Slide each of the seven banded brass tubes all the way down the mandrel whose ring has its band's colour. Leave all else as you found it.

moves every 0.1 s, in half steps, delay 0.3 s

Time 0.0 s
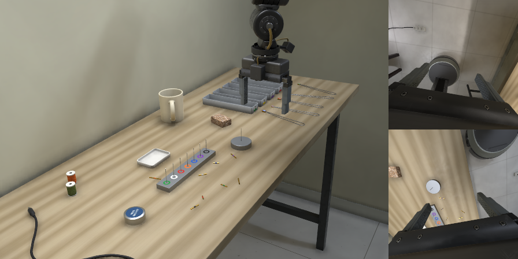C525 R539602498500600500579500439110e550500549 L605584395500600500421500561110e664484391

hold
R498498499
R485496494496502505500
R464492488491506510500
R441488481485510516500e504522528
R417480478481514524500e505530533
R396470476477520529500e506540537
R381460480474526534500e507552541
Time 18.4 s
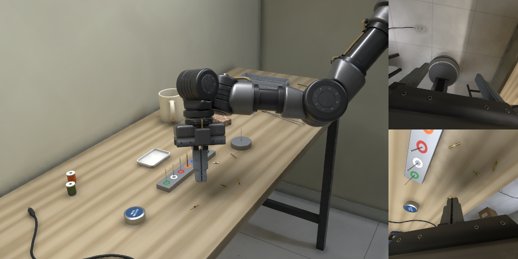C525 R497623451497595469597510524002e569590473 L605584395500600500421500561110e664484391

R472504548554464557500
R474506547554466551500
R478508541552472542500e446478643
R482510534550478537500e438448622
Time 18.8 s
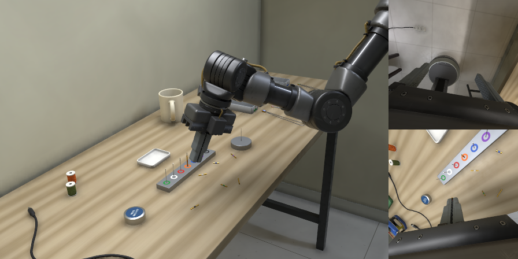C525 R493616459461592496577535553002e572599484 L605584395500600500421500561110e664484391

R482510532547480532500e437430594
R485512529546484528500e442424562
R486510527547488526500
R488510526541490524500
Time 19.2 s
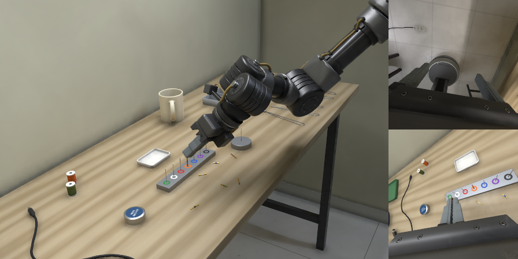C525 R488617467431570518551529581002e562595514 L605584395500600500421500561110e664484391

R490510522534492518500
R494508515524496511500
R496504505511498505500
R499504502
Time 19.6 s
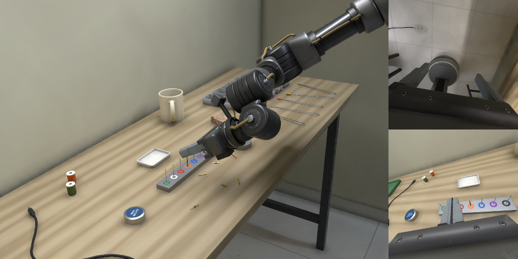C525 R485619473417546531538509592002e551579523 L605584395500600500421500561110e664484391

R502506501
R500506500
R501506498
hold
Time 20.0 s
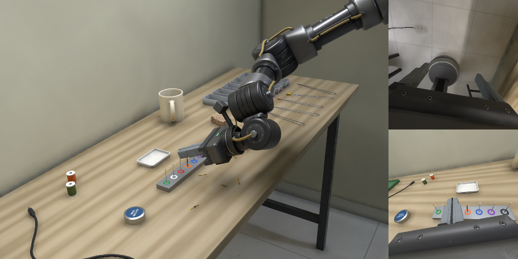C525 R484621475414538533536500593002e549575521 L605584395500600500421500562110e663484391

hold
R500500500
hold
hold
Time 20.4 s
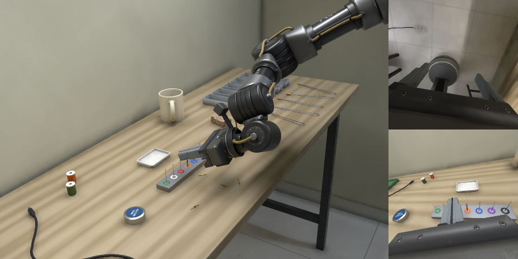C525 R484622475414538533536500593002e549575521 L605584395500600500421500561110e664484391

hold
R500502500
R499504502
R499504502
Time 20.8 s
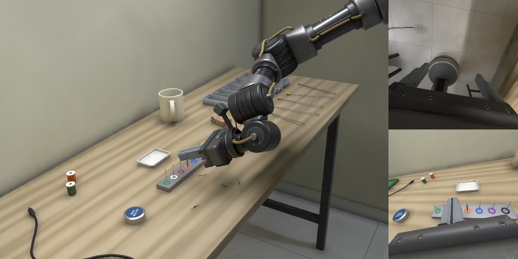C525 R484622475414538533536500593002e548575521 L605584395500600500421500561110e664484391

R502504501
R502504501
R500506500
R500504500
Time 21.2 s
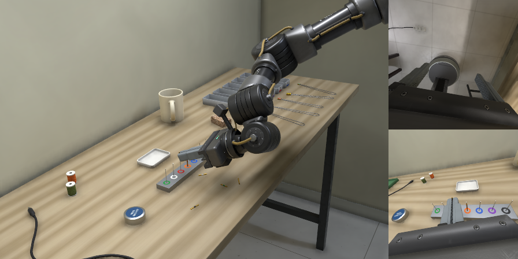C525 R484623475414538533536500593002e548575521 L605584395500600500421500561110e664484391

R500504500
hold
hold
R500506500
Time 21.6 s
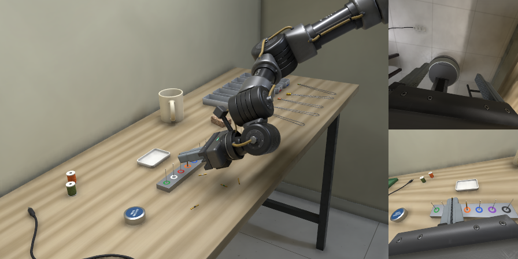C525 R484624475414538533536500593002e548575520 L605584395500600500421500561110e664484391

R500512500
R500518500
R500522500
R500524500
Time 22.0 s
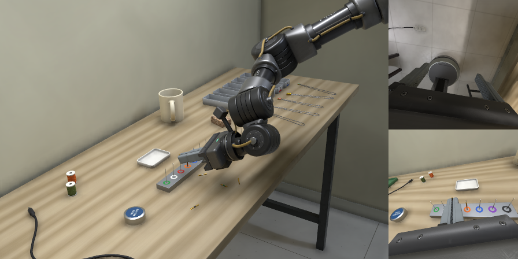C525 R484625475414538533536500593002e548574520 L605584395500600500421500561110e664484391

R500520500
R502512501
R502506501
hold
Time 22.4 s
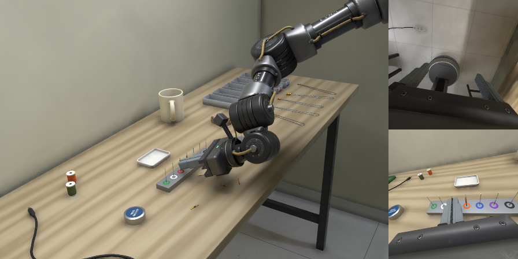C525 R484629475414538533536500593002e547574518 L605584395500600500421500561110e664484391

hold
R500500500
hold
hold
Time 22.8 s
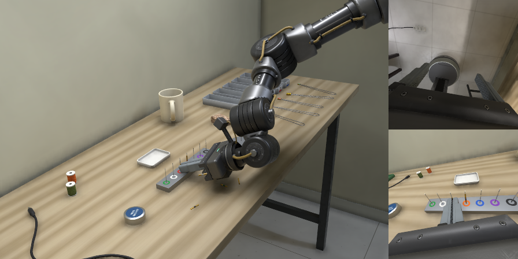C525 R484631475414538533536500593002e547573517 L605584395500600500421500561110e664484391

R500500500500500500510
hold
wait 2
R500498500
R502490501
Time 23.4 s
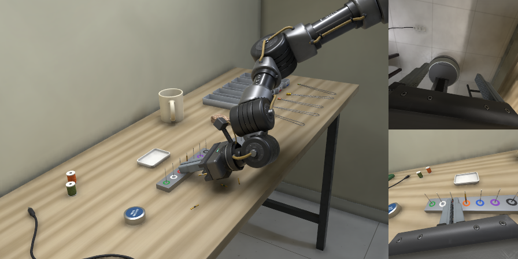C525 R484631475414538533536500593011e547573517 L605584395500600500421500561110e664484391

R502482501
R500466500
R501450498
R502438499501500498500
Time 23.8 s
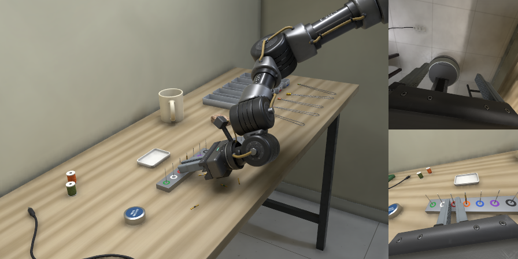C525 R484630475414538533536500593012e547574518 L605584395500600500421500561110e664484391

R502436499499500496500
R501444498495502490500
R500458500494502484500
R502474501495500482500
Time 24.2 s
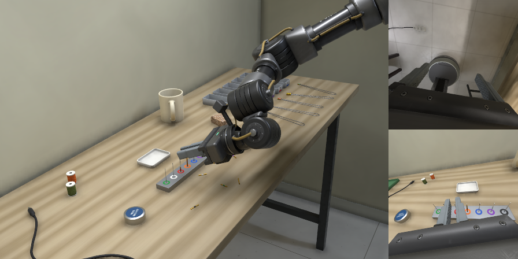C525 R484619475414539533536500593012e549576522 L605584395500600500421500561110e664484391

R502488501493500481500
R502496499493500481500
R502498499493500481500
R502498501493500479500
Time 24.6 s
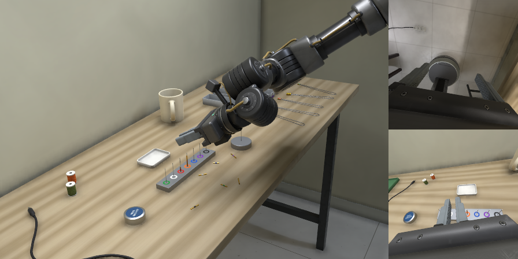C525 R484611475420551531536500593012e554584522 L605584395500600500421500561110e664484391

R502498501493500479500
R502498499493500481500
R502498499493500481500
R502500499494502486500
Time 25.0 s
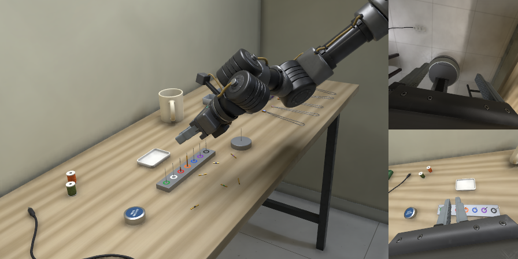C525 R485610475429565528536500593012e560592516 L605584395500600500421500561110e664484391

R502500501496502491500
R500498500497500495500
hold
hold
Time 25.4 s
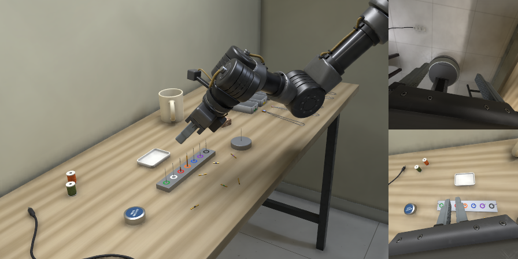C525 R485610475438575524537500593012e563596506 L605584395500600500421500561110e664484391

hold
R502496501e500498506 L500496500
R502488501e500490506 L500488500e500488500
R500474500e499476502 L502474501e500474500
R500460500e500464500 L502462501e502464501
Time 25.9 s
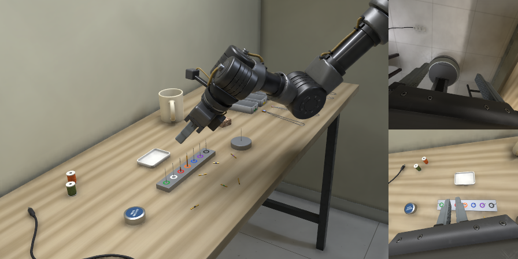C525 R485610475439576523536500593012e564596505 L605584395500600500421500561110e664484391

R502450501e502458494 L502450501e502454501
R502448501e502456494 L500448500e502452501
R500452500e501456496 L500452500e502454501
R500458500e500458500 L500458500e500458500
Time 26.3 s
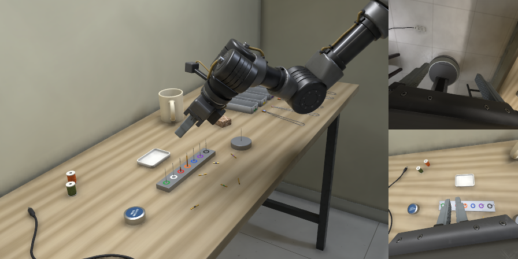C525 R485605475439576523536500593012e564591505 L605579395500600500421500561110e664478391

R501460498e500458500 L500460500e500458500
R501456498e500458500 L500456500e500456500
R502456501e500458500 L502458501e500458500
R502458501e500458500 L502458501e500458500
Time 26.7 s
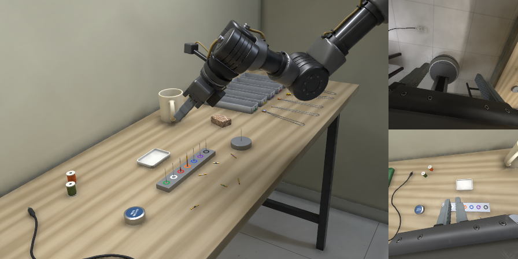C525 R485594475439576523536500593012e564582504 L605568395500600500421500561110e664468392

R500458500e499458502 L501458498e500458500
R500460500e500460500 L501458498e500460500
R500460500e500460500 L500460500e500460500
R500464500e499460504 L502464501e498462499
